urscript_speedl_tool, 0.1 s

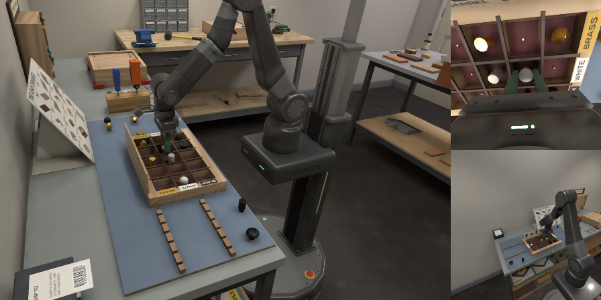R -175 607 1002, 0 100 0, -42 0 91, 30. Base. Camera 660, 3 52 85, 100 -6 0

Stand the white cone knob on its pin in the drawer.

speedl(in_tool([0.004, 0.001, 0.002, 0.00, 0.00, 0.00]), a=5)
rq_move(162)
set_base([0.000, 0.000, 0.00])
